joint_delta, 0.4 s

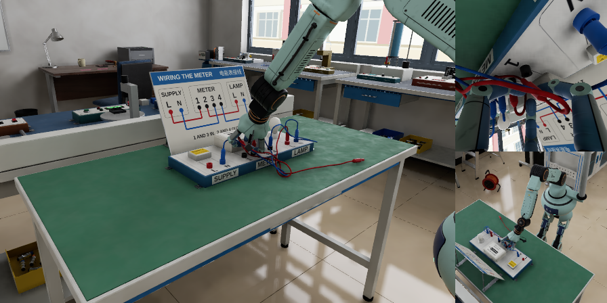R joints -2 41 97 -90 20 84, 639 -62 70, 53 -32 -79, 84 12 52, 19, tips 0 -17 132, 15 9 132, -16 9 132. Torso joints 274. Base. Camera 27 742 423, 61 -71 -35, -76 -65 2

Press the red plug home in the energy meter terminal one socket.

R512512417969538001498t500502500i499500500m500500501 B500500500
